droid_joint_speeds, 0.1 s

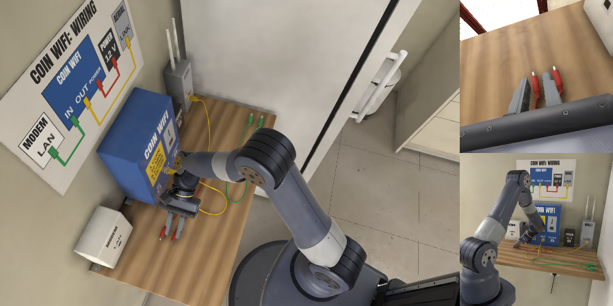R joints 2 48 88 48 69 44, 484 140 27, -18 71 -68, 96 26 2, 23. Torso joints 524. Camera 232 288 988, 23 -43 -87, -84 -53 4

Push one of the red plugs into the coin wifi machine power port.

[-0.01, 0.05, -0.01, 0.02, -0.03, -0.03, 0.79, 0.000]
